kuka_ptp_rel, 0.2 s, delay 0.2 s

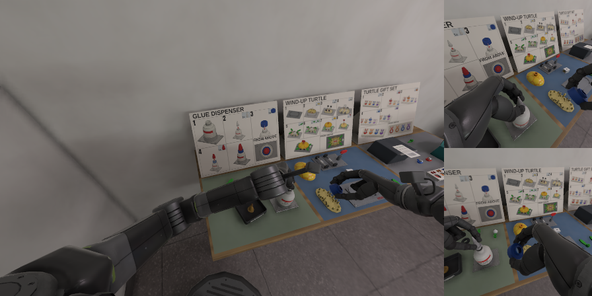R joints 116 86 -123 122 -104 31 -120, 440 -284 157, 7 56 -83, 99 -12 0, 30, tips 15 25 124, 24 70 125, 6 70 125, -10 43 56, -22 42 51. L joints 46 1 -58 106 9 -86 88, 454 -150 129, 9 -57 -82, -99 -15 0, 7, tips 15 -36 124, 24 -57 125, 6 -58 126, -10 -43 57, -22 -41 52. Torso joints 265. Base. Camera 107 16 581, 72 17 -67, 22 -98 -2

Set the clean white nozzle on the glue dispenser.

R: GRIP(14.9)
L: PTP_REL {A1 -0.41, A2 0.11, A3 -0.25, A4 -0.07, A5 -0.36, A6 0.40, A7 0.11}
L: GRIP(0.0)
